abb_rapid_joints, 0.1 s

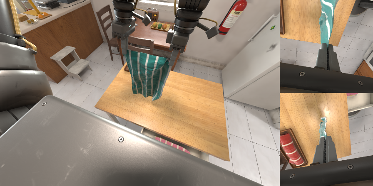R joints 130 -5 -110 85 -70 48 90, 470 20 1254, -10 0 -99, -99 0 10, 2. L joints 138 25 -125 107 -73 42 -107, 468 244 1255, -10 7 -99, -99 -1 10, 2. Torso joints 840. Base. Camera 115 26 1521, 50 20 -84, 37 -93 0
T_ROB_R: MoveAbsJ [130.0,-5.0,-110.1,84.5,-70.0,47.9,89.8], vmax, fine, tool0;
T_ROB_R: g_MoveTo 2.2;
T_ROB_L: MoveAbsJ [138.5,25.1,-125.1,107.5,-73.2,42.3,-107.4], vmax, fine, tool0;
T_ROB_L: g_MoveTo 1.9;
Set_torso [839.5];
Set_base [0.0,0.0,0.0];

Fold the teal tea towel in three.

T_ROB_R: MoveAbsJ [130.0,-5.0,-110.1,84.5,-70.1,48.0,89.8], vmax, fine, tool0;
T_ROB_R: g_MoveTo 0.0;
T_ROB_L: MoveAbsJ [138.5,25.1,-125.1,107.5,-73.2,42.4,-107.6], vmax, fine, tool0;
T_ROB_L: g_MoveTo 0.1;
Set_base [0.1,0.0,0.0];
